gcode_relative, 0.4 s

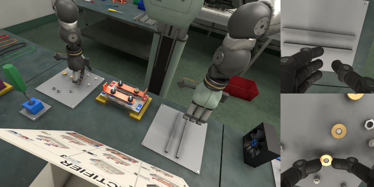R 520 -248 16, 0 0 -100, -90 -43 0, 13, tips 0 -18 129, 23 94 137, 0 14 130, -23 93 136. L 525 281 119, 0 -1 -100, -100 -5 0, 13, tips 0 16 145, 23 -15 146, 0 -15 147, -23 -15 147. Base. Camera 903 200 517, -66 -23 -72, -44 89 12

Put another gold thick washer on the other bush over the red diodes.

T1 G91 G1 X-1.2 Y7.6 Z48.3 A0.0 B0.0 C0.0 S0.0
T1 M100 (index) 0.0 -2.5 1.6
T1 M100 (middle) 0.0 -1.0 0.0
T1 M100 (ring) 0.0 -3.4 2.1
T2 G91 G1 X0.0 Y0.0 Z0.0 A0.0 B0.0 C0.0 S14.4
